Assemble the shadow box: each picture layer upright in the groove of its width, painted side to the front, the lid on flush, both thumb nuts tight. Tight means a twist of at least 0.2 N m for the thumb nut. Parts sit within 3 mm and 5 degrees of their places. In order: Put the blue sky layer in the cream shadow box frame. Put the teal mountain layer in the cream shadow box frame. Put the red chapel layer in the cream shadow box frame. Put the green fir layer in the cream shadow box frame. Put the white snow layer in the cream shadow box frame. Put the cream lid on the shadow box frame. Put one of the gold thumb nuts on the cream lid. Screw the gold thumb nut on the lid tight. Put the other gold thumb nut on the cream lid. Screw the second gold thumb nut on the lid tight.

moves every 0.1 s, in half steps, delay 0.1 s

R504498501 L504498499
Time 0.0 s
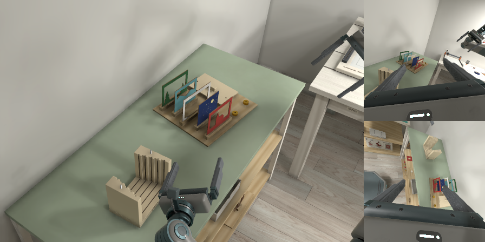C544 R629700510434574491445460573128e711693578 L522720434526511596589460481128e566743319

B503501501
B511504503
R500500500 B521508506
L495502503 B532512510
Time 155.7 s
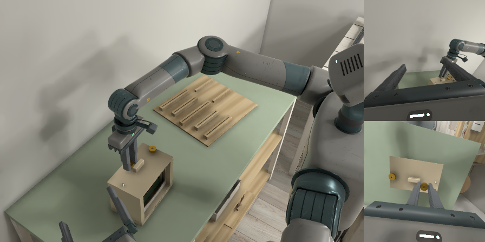C544 R466752452501600500458501409025e531680506 L451705385455511588579459546128e547733284

R459518453501466502500
R476528473499480502500
R489530489
R497522497
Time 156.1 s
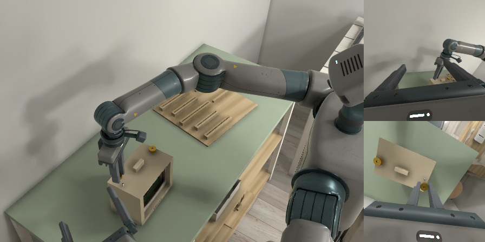C544 R460756445501600501473501404025e529685495 L452705385455511588579459546128e547733284

R502512501499500502500
R504504501
hold
hold
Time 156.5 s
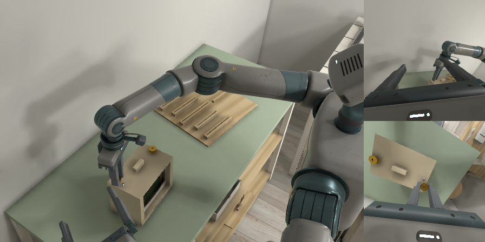C544 R459758445500600501473501404025e529686495 L452705385455511588579459546128e547733284

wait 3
R505496504
hold
R505496504
hold
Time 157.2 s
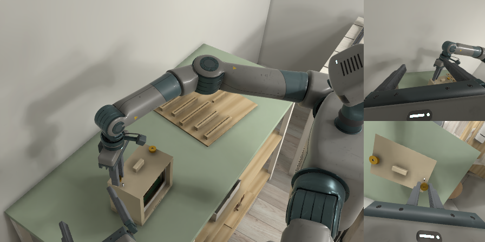C544 R459758446500600501473501404025e529686496 L452705385455511588579459546128e547733284

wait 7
R506498502
R510500501
R513500499
R515500500
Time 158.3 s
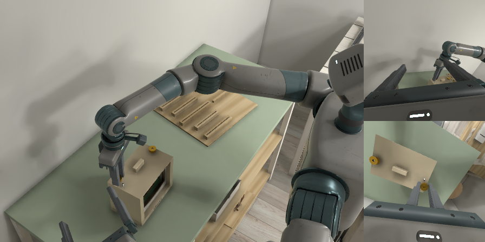C544 R460758446500600501473501404025e529686497 L452705385455511588579459546128e547733284

R515500500
R516502500
R517502498
R515502500498498499500
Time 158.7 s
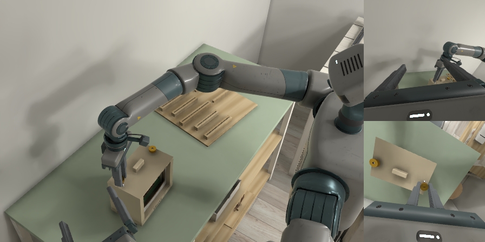C544 R462759445500600501473501404025e529686499 L452705385455511588579459546128e547733284

R511504499
R508508500
R506510500
R504510501
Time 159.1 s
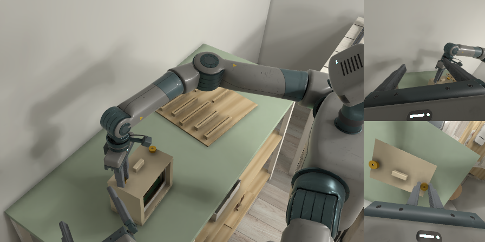C544 R464760445500600500474500403025e529686500 L452705385455511588579459546128e547733284

R504510501
R504508501
R504506501
R504504501
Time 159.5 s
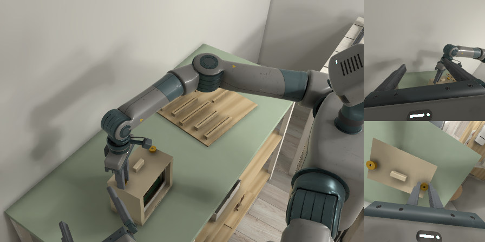C544 R464762445500600500474500403025e529687500 L452705385455511588579459546128e547733284

R504504501
R504504501
R504504501
R504506501
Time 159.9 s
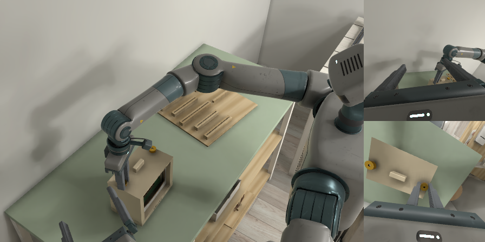C544 R464763445500600500474500403025e529688500 L452705385455511588579459546128e547733284

R504498501
hold
hold
hold
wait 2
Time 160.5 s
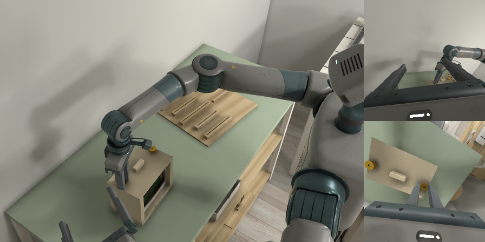C544 R464763445500600500474500403025e529688500 L452705385455511588579459546128e547733284

R504498501500546500500
R504498501500592500500
R504498501500626500500
R504498501500634500500
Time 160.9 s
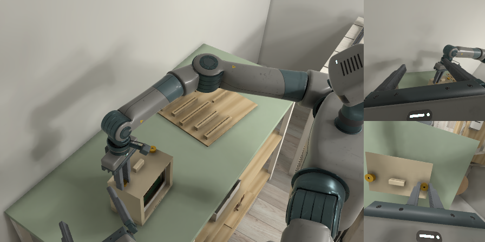C544 R464763445500600500444500417025e529687500 L452705385455511588579459546128e547733284

R502498501500636500500
R502498501500638500500
R504498501500638500500
R504498501500638500500
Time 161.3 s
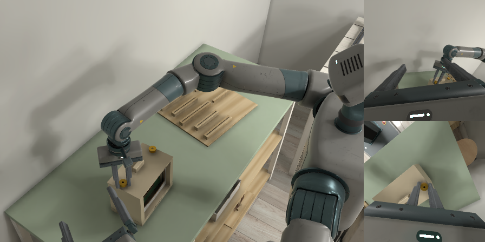C544 R463763445500600500400500495025e529686499 L452705385455511588579459546128e547733284

R503498503500636500500
R503498503498636499500e498486485
R503498503498636499500
R503498503500638500500
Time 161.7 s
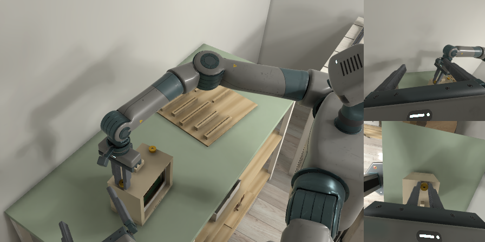C544 R463763445500600500422500562025e529684499 L452705385455511588579459546128e547733284

R503498503500638500500
R503498503498638499500
R505498504498636499500
R505498504498636499500
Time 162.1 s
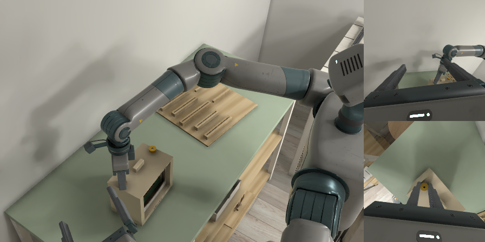C544 R463763445500600500503500600025e530680497 L452705385455511588579459546128e547733284

R506498502498636499500
R506498502498638499500
R506498502498638499500
R506498502498638499500
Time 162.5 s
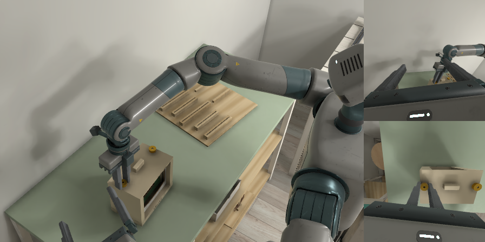C544 R463763445500600500569500573025e530678497 L452705385455511588579459546128e547733284

R506498502500636500500
R506498502500628500500
R504498501500590500500
R504498501500548500500
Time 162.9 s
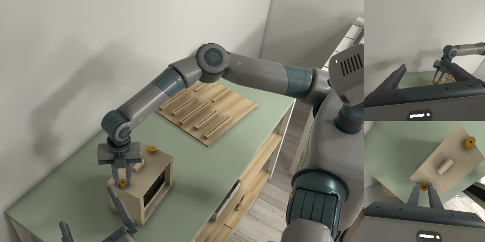C544 R463763446500600500600500496025e531674495 L452705385455511588579459546128e547733284

hold
hold
hold
R504498501500500500511
hold
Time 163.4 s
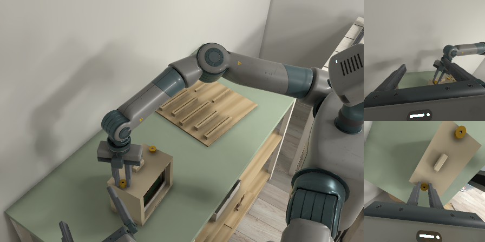C544 R463763446500600500599500489025e531674495 L452705385455511588579459546128e547733284

hold
hold
R504498501500496500500
R502498501500484500500
R502498499500464500500
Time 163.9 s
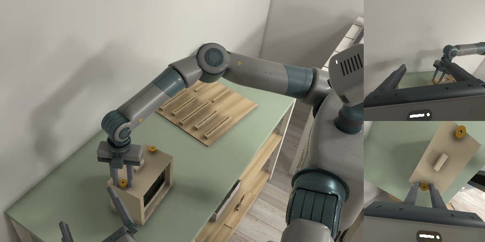C544 R463763445500600500599500489036e531674495 L452705385455511588579459546128e547733284

R502498499500430500500
R504498499500396500500
R504498501500376500500
R504496501499368502500
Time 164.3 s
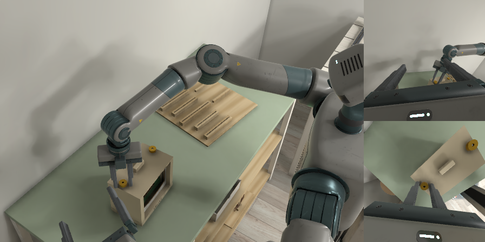C544 R463763445500600500594500535036e530677496 L452705385455511588579459546128e547733284

R504498501499366502500
R504498501499364502500
R504498501500364500500
R503498503500364500500
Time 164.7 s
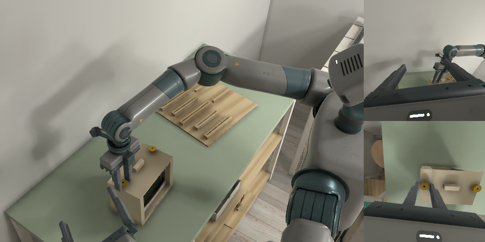C544 R463763445500600500548500587036e530679497 L452705385455511588579459546128e547733284

R504498501500364500500e497516495
R502498501499364502500
R502496501499364502500
R504498501499366502500
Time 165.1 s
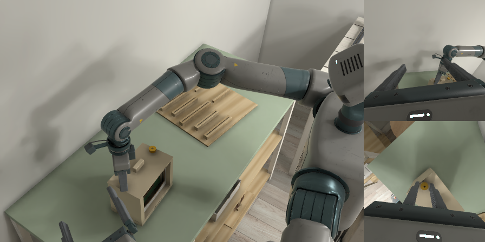C544 R463763445500600500469500595036e530682498 L452705385455511588579459546128e547733284

R504498501502366501500
R504498501502364501500
R504498501502364501500
R504498501500364500500
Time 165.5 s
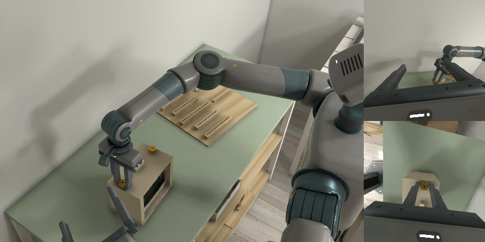C544 R463763445500600500409500542036e529684499 L452705385455511588579459546128e547733284

R504498501500364500500
R504498501500364500500
R504498501500366500500
R502498501500366500500
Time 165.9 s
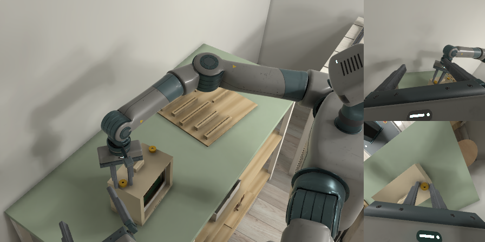C544 R463763445500600500407500462036e529687500 L452705385455511588579459546128e547733284

R502498501500364500500
R504498501500364500500
R504498501499364502500
R504498501499370502500
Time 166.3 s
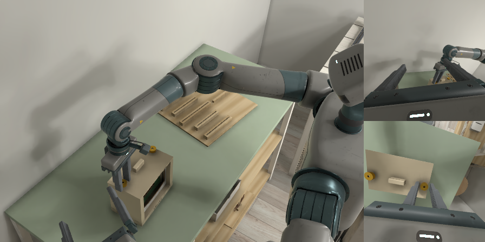C544 R463763445500600500465500407036e529689500 L452705385455511588579459546128e547733284

R503498503499390502500
R503498503502418501500
R502498501502454501500
R502498501500480500500
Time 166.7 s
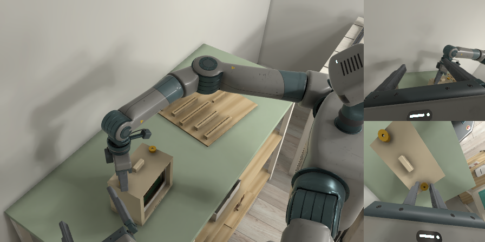C544 R463763445500600500536500407036e529690500 L452705385455511588579459546128e547733284

R504498501500494500500
R504496501500498500464
hold
hold
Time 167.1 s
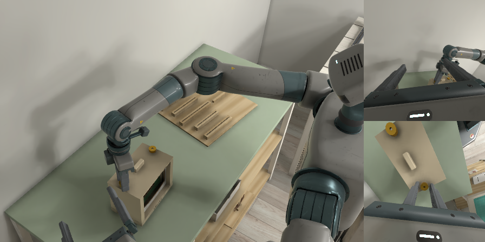C544 R463763445500600500541500409026e529690500 L452705385455511588579459546128e547733284

hold
R504498501500508500500
R504498501500546500500
R504498501500588500500e500494492
R504498501500618500500
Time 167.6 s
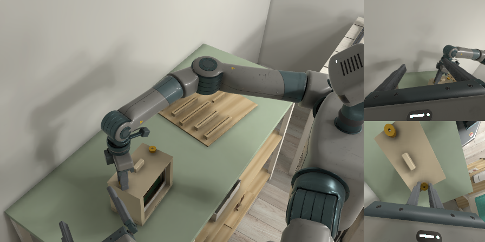C544 R463763445500600500527500404026e529690500 L452705385455511588579459546128e547733284

R504498501500630500500
R504498501500632500500
R504498501500634500500
R504498501500632500500
